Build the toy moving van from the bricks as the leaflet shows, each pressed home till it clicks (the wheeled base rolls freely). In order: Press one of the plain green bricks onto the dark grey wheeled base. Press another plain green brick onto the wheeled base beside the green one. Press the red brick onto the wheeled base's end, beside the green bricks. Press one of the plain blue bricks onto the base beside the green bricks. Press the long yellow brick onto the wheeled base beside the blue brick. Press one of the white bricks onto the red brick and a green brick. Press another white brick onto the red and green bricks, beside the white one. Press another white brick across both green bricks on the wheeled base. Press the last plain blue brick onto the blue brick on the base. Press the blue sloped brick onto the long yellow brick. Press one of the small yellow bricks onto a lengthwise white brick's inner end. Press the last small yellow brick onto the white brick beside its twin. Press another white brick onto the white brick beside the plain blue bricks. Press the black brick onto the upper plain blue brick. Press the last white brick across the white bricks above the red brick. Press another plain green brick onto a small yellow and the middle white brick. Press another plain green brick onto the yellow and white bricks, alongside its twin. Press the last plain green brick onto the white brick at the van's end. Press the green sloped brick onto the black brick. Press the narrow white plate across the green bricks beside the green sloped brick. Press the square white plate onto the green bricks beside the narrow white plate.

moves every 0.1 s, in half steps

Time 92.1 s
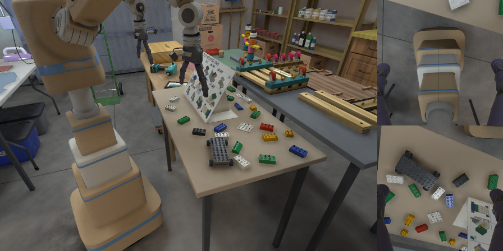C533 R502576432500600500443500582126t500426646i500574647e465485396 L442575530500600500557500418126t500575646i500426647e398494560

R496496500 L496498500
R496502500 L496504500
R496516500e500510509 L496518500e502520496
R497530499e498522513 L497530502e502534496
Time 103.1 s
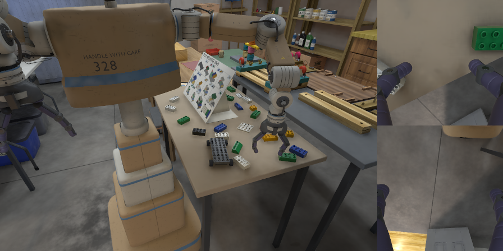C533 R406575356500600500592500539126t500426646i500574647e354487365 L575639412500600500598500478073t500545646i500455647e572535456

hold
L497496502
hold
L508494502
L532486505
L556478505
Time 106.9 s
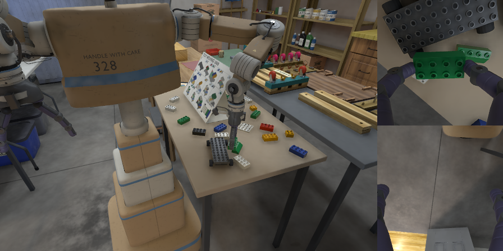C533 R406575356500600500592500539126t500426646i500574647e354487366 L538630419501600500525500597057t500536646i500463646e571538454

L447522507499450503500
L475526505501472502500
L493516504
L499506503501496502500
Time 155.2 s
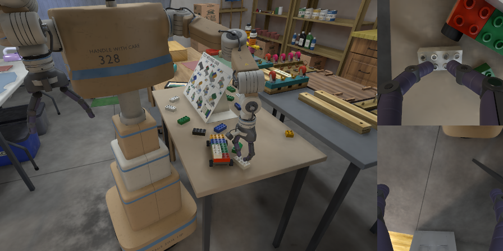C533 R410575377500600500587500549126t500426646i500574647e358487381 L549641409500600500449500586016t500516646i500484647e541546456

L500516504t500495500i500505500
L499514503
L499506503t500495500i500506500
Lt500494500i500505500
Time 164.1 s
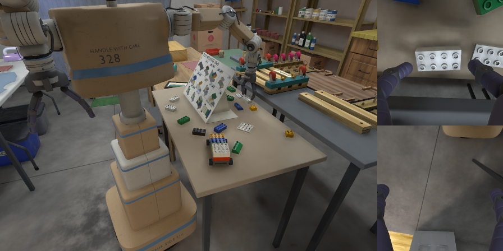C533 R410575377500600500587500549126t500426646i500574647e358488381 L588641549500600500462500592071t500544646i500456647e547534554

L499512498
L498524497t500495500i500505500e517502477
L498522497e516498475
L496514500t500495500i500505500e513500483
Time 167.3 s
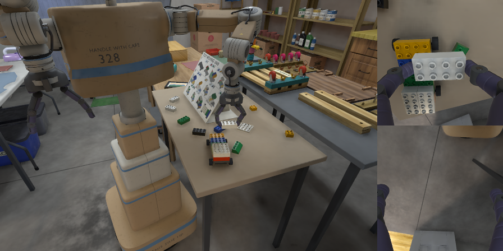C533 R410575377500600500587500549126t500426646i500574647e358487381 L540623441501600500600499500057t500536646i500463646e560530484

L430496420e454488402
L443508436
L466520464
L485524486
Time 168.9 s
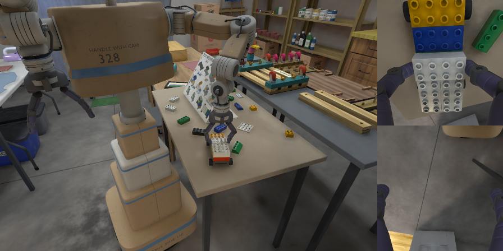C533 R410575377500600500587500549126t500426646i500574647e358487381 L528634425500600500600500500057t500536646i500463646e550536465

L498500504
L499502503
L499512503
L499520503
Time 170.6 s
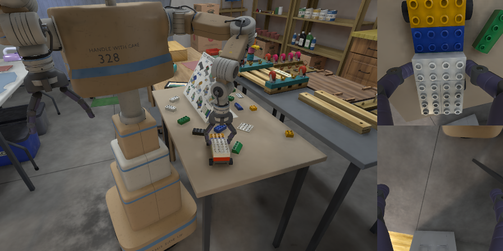C533 R410575377500600500587500549126t500426646i500574647e358487381 L528635425500600500600500500059t500537646i500462646e550537465

L499498503t500504500i500497500
L499492503t500508500i500493500
L499476503500498500500t500508500i500493500
L501460511500490500500i500495501
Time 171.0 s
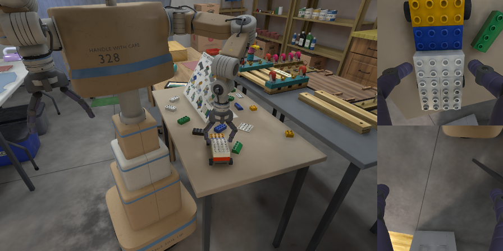C533 R410575377500600500587500549126t500426646i500574647e358487381 L528632426500600500600500501073t500545645i500455646e551536466

L503450530500478500500t500502501i500498501
L508452555500470500500
L513472584500466500500i500501500
L517494603500464500500t500499500
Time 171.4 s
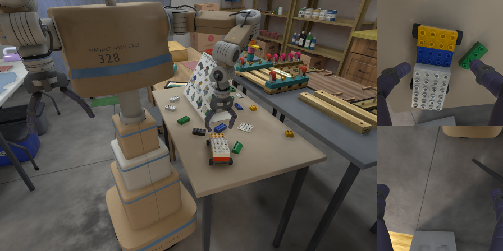C533 R410575377500600500587500549126t500426646i500574647e358487381 L530624439500600500597500524075t500546646i500454647e557532476

L518512609501462502500
L517522607503462501500
L516530606502460499500
L514538593500462500500
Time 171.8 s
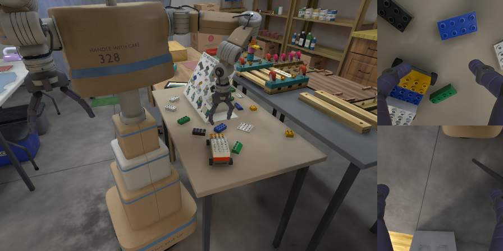C533 R410575377500600500587500549126t500426646i500574647e358487381 L534630462500600500586500551074t500545646i500455647e563535496

L512548578500466500500
L508550555500472500500
L503542530500482500500
L500528512500492500500
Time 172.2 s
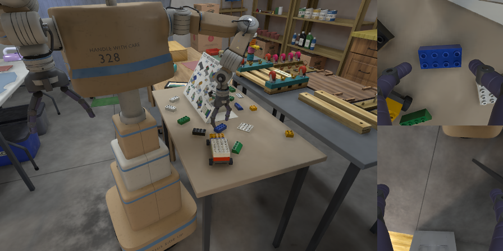C533 R410575377500600500587500549126t500426646i500574647e358487381 L536640472500600500576500565074t500545646i500455647e563541508

L498512504
hold
hold
L500512500
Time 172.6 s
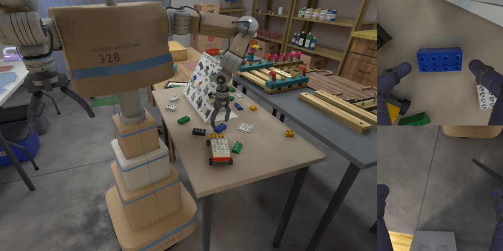C533 R410575377500600500587500549126t500426646i500574647e358487381 L536642472500600500575500566074t500545646i500455647e563542508

L500526500t500496500i500505500
L499524498
L497516499t500496500i500505500
L498508501t500495500i500505500
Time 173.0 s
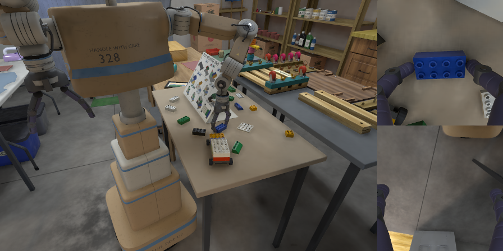C533 R410575377500600500587500549126t500426646i500574647e358487381 L536647472500600500575500566065t500541646i500460647e563544507

Lt500495500i500505500
Lt500495500i500505500
L498494501t500495499i500507499
L497480499t500483497i500525495
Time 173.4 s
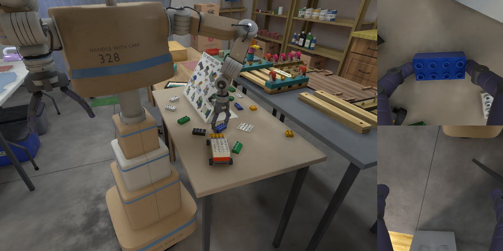C533 R410575377500600500587500549126t500426646i500574647e358487381 L536647472500600500575500566060t500538646i500461647e563545507

L496464493499502498500t500472492i500541486
L493446479500514500500t500469490i500545483
L489432460500528500500t500467489i500546482
L485428437502542499500
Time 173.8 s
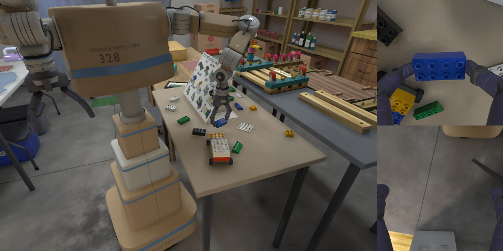C533 R410575377500600500587500549126t500426646i500574647e358487381 L535635465500600499584500554057t500536646i500463646e563540504

L480428415502554499500t500468490e493460410
L475440399502558499500e483448393
L473456396502558499500e470454390
L476474401500550500500e467476409
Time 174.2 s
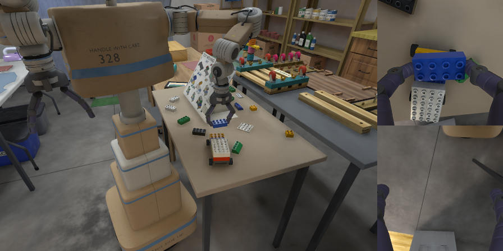C533 R410575377500600500587500549126t500426646i500574647e358487381 L531624446500600500598500519057t500536646i500463646e560531483

L480492420498538501500e470494430
L489510451498522501500
L496520481499510498500
L499516498
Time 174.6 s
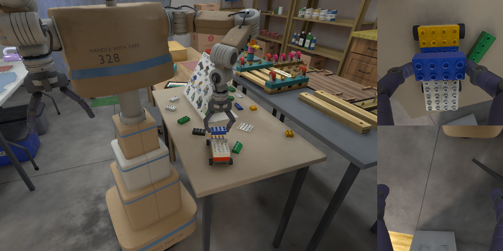C533 R410575377500600500587500549126t500426646i500574647e358487381 L528626435500600501600500500057t500536646i500463646e555531472

hold
hold
hold
L498514501498500501500
L498526501
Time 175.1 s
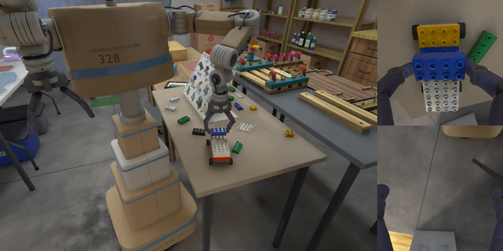C533 R410575377500600500587500549126t500426646i500574647e358487381 L528627434501600500600499500057t500536646i500463646e555532472

L497526499498500501500
L496520498
L497514499
L500508500
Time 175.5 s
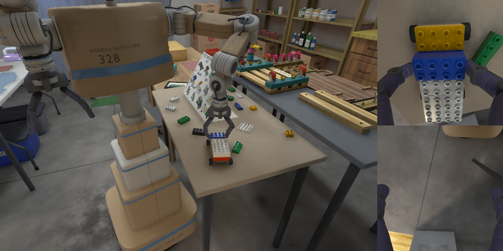C533 R410575377500600500587500549126t500426646i500574647e358487381 L528633434500600499600500500057t500536646i500463646e554536472

L504504502
L505500504
L502502503
L499502503
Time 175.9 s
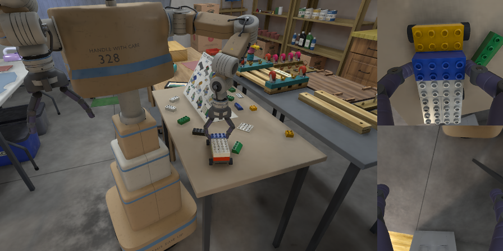C533 R410575377500600500587500549126t500426646i500574647e358487381 L528634434500600499600500500057t500536646i500463646e555536472

L498512501
L499520503
L498524505
L498522505
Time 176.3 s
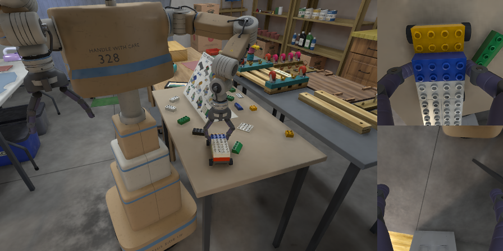C533 R410575377500600500587500549126t500426646i500574647e358487381 L528635433500600499600500500056t500536645i500463646e554537472

L499514507
L499504507
hold
L500504504
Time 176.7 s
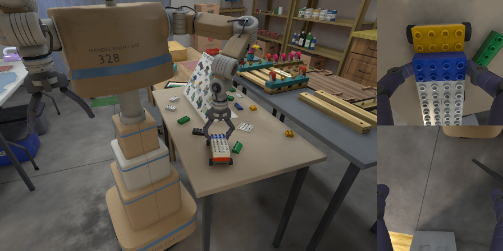C533 R410575376500600500587500549126t500426646i500574647e358487381 L528635433500600499600500500056t500536645i500463646e554537472

hold
hold
hold
L500502504t500475494i500536490
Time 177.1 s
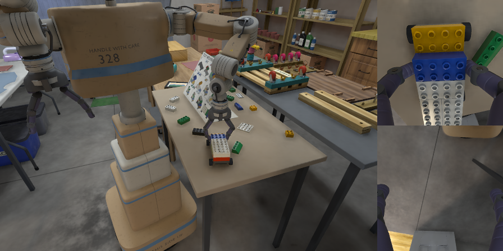C533 R410575377500600500587500549126t500426646i500574647e358487381 L528635433500600499600500500056t500536645i500463646e554537472

L500498504t500491499i500513499
Lt500501500i500499500
L499496503t500503500i500497500
L499482503500502500500t500505500i500496500
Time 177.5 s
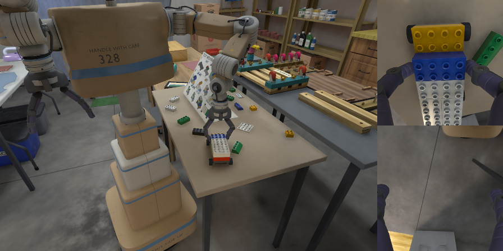C533 R410575377500600500587500549126t500426646i500574647e358487381 L528635434500600499600500500061t500539646i500461646e554537472

L500466504500508500500t500508500i500493500
L513452515500524500500i500493500
L535448529500542500500t500504500i500496500
L563462550502558499500i500499500e527464560
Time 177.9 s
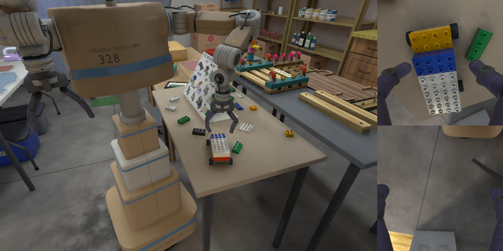C533 R410575377500600500587500549126t500426646i500574647e358487381 L532626436500600499598500482075t500546646i500454646e557531477

L583486566502568499500e530476577
L592500574500576500500e529486592
L593504576500582500500
L592508574501582497500
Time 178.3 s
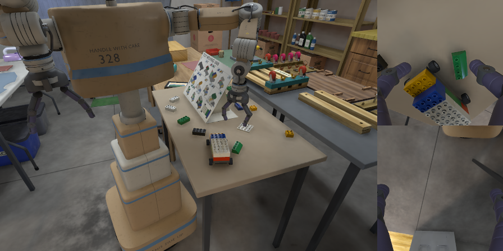C533 R410575377500600500587500549126t500426646i500574647e358487381 L551625451499600499575500433075t500546646i500454646e563527496

L590510573501578497500
L588510574501570497500e504516571
L582510580501560497500
L556512595501544497500
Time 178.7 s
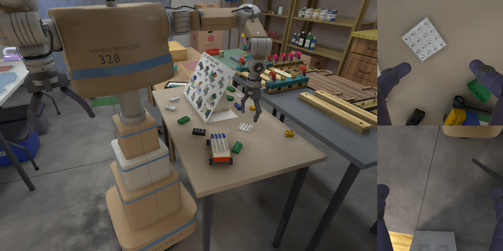C533 R410575377500600500587500549126t500426646i500574647e358487381 L570628468500600500532500405075t500546646i500454646e564530514

L524512608499528498500
L504512617
L495510620502504499500
L491510618
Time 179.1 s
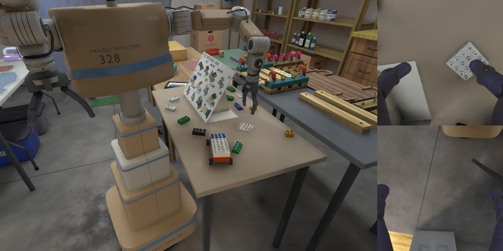C533 R410575377500600500587500549126t500426646i500574647e358487381 L574631492500600499520499402075t500546646i500454646e558534536

L489512619
L490512621
L493512617
L493520601
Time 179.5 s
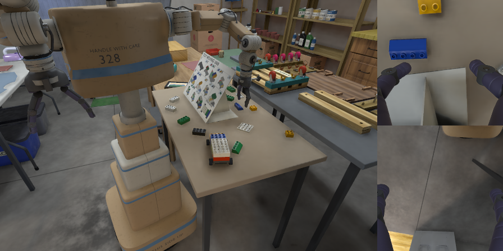C533 R410575377500600500587500549126t500426646i500574647e358488381 L572634515500600500520500402075t500546646i500454646e546536555

L493530577
L495532544
L496528518
L498514504
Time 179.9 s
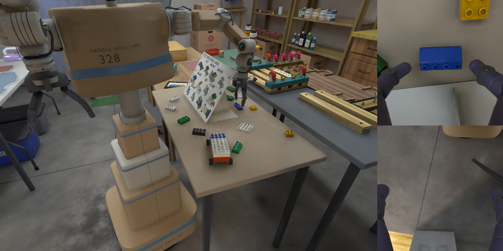C533 R410575377500600500587500549126t500426646i500574647e358488381 L571641529500600500519500402075t500546646i500454646e543536559

hold
hold
hold
hold
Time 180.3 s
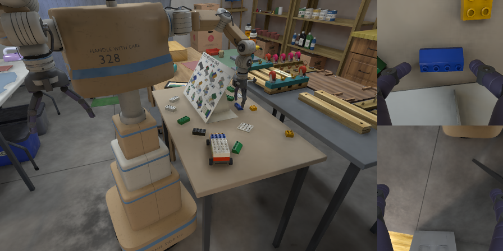C533 R410575377500600500587500549126t500426646i500574647e358488381 L571642529500600500520500402075t500546646i500454646e543537559

hold
L496496498
hold
hold
hold
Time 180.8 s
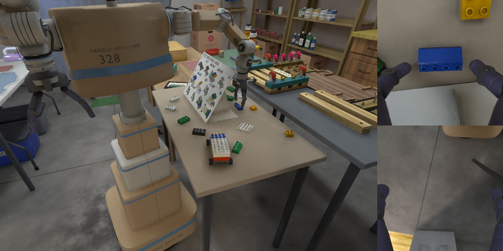C533 R410575377500600500587500549126t500426646i500574647e358488381 L571642528500600500520500402075t500546646i500454646e543537559

L498512501
L498526501t500494500i500505500
L498524501e517498481
L497514499i500505500e517494481
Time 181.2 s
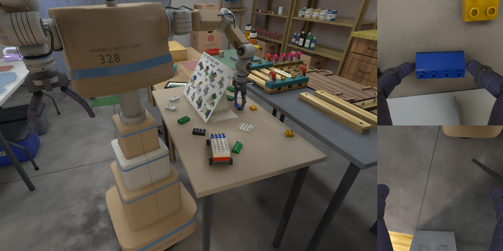C533 R411575377500600500587500549126t500426646i500574647e358487381 L571647528500600500520500402066t500541646i500458646e546537556

L498508501t500495500i500505500e513494486
Lt500495500i500505500e508496491
Li500505500
L497494499t500496500i500507500
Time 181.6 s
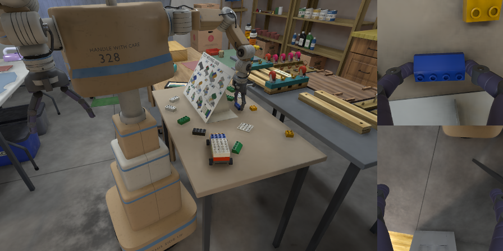C533 R410575377500600500587500549126t500426646i500574647e358487380 L571648528500600500520500402061t500538646i500461646e547535554

L498480497t500484497i500525495e499490503
L498464488t500472493i500541487e497486506
L498460460t500468490i500545483
L501460428t500467489i500546482
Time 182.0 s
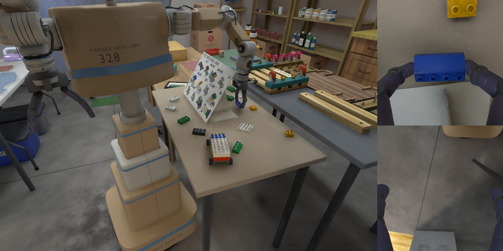C533 R410575377500600500587500549126t500426646i500574647e358487380 L571641522500600500520500402057t500536646i500463646e547534555

L504464401t500467489
L503470383
L504474376
L505474375
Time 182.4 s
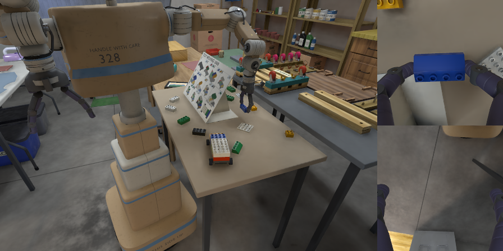C533 R411575377500600500587500549126t500426646i500574647e358487381 L573635497500600500520500402057t500536645i500463646e556534541

L504474378
L497472377
L470472390e521494408
L438472402e515488416
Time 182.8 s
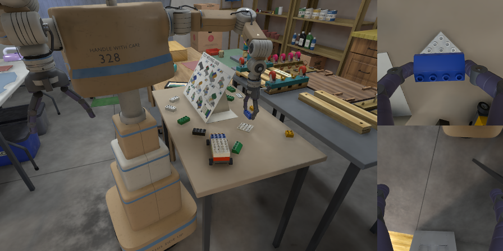C533 R411575377500600500587500549126t500426646i500574647e358487381 L570630472500600500520500402057t500536645i500463646e563534520

L413472416e508490424
L399474426e504488417
L400476437498494501500e499486418
L406478443498484501500e494492421
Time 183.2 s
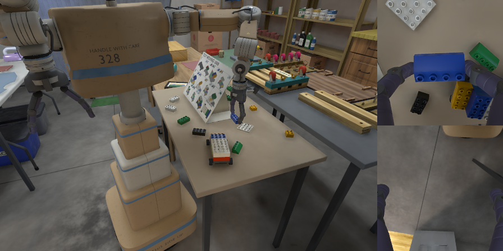C533 R410575377500600500587500549126t500426646i500574647e358487381 L549625456501600500522500403056t500536645i500463646e564531503

L430482457499458503500
L447486468499432503500
L459490477500420500500
L459490477500416500500e490492453
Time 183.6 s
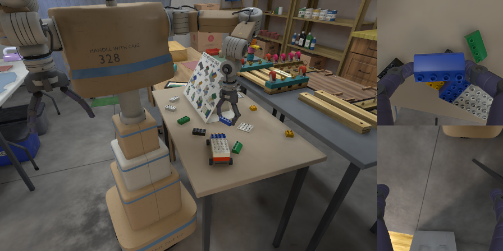C533 R410575377500600500587500549126t500426646i500574647e358487381 L539623450501600500559500420056t500536645i500463646e562531492

L461488476501414502500e488484454
L461490476501416502500e487492457
L461500476498416501500e486504455
L466510480500422500500
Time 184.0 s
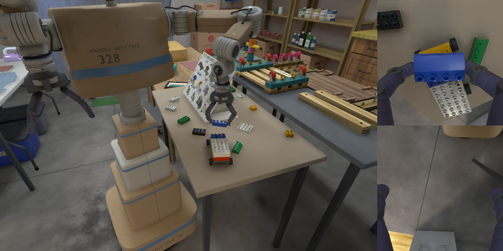C533 R410575377500600500587500549126t500426646i500574647e358487381 L531622444500600500595500470056t500536645i500463646e560530482

L477520488500442500500
L487526493498464501500
L495516498498484501500
hold
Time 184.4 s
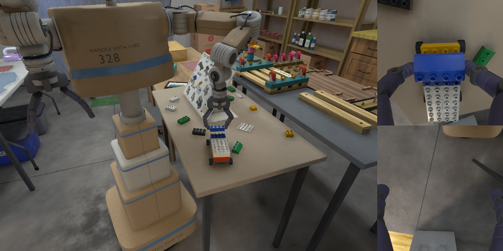C533 R410575377500600500587500549126t500426646i500574647e358487381 L528627442500600500600500500056t500536645i500463646e558533478

hold
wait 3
L500498504
hold
hold
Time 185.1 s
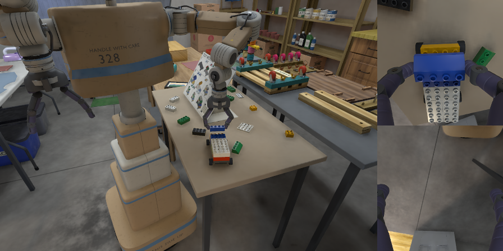C533 R410575377500600500587500549126t500426646i500574647e358487381 L528627443500600500600500500056t500536645i500463646e558533479

hold
L500512500
L502526499
L502526499
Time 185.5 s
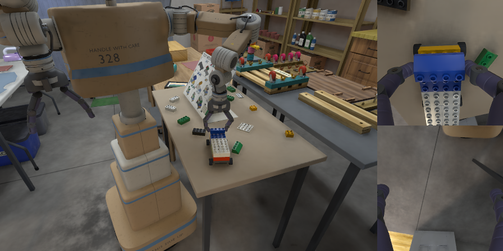C533 R410575377500600500587500549126t500426646i500574647e358487381 L528631442500600500600500500056t500536645i500463646e558535478

L502520499
L502514499
L498508501
L494504501
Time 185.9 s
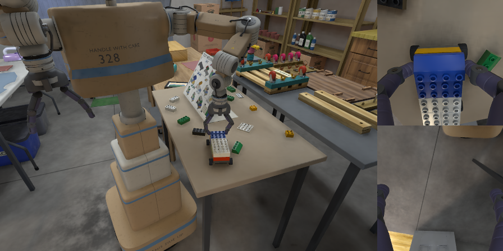C533 R410575377500600500587500549126t500426646i500574647e358487381 L528634442500600500600500500056t500536645i500463646e557538478

L492500502
L497500502498500501500
L499502503
L499512503
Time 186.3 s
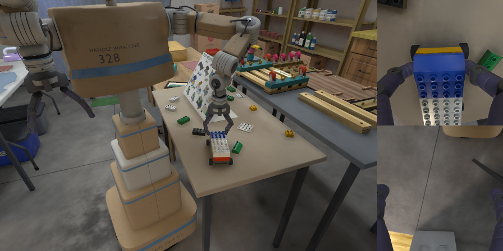C533 R410575377500600500587500549126t500426646i500574647e358487381 L528634442499600499600501500056t500536645i500463646e558538478

L499520503
L499524503
L500522504
L499514507
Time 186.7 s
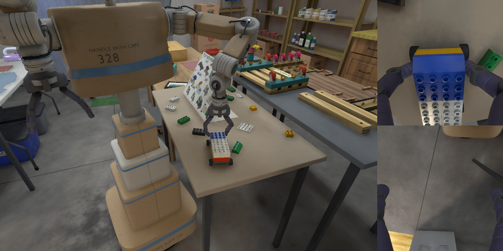C533 R410575377500600500587500549126t500426646i500574647e358487381 L528636441500600499600500500056t500535645i500462646e557539478

L498504508
L498504505
L498504505
hold
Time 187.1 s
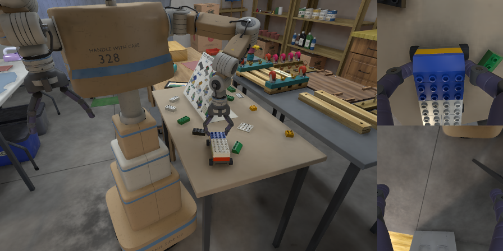C533 R410575377500600500587500549126t500426646i500574647e358487381 L528635442499600499600501500056t500535645i500462646e558539478

hold
hold
hold
Lt500476494i500536490
L498502504t500492499i500513499
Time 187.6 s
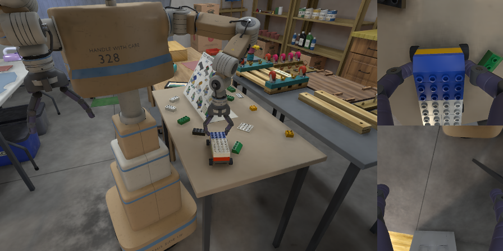C533 R410575377500600500587500549126t500426646i500574647e358487381 L528635442499600499600501500056t500535645i500462646e558539478

L498498504t500501500i500499500
L499498503t500503500i500497500
L499494503t500504500i500495500
L499480503t500508500i500493500
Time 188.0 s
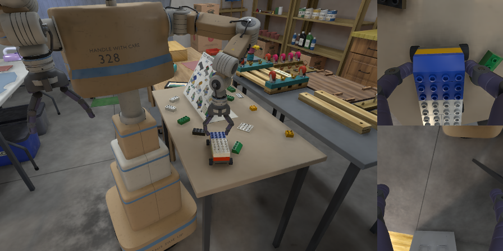C533 R410575377500600500587500549126t500426646i500574647e358487381 L528635442499600499600501500063t500539645i500459646e558539479

L500464504t500495501i500500501
L513450515500498500500t500488501i500500501
L531446531502494499500t500488500i500501500
L552462551502490499500t500488500
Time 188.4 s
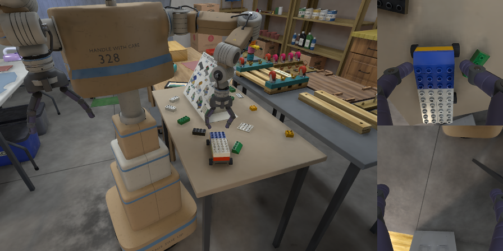C533 R410575377500600500587500549126t500426646i500574647e358487381 L532626445500600499600500502058t500532646i500457647e560533484

L567486566500488500500t500488500
L573498572500486500500t500489500i500499500
L573502572502484499500t500496499i500509500
L573506572502484499500t500487494i500529494
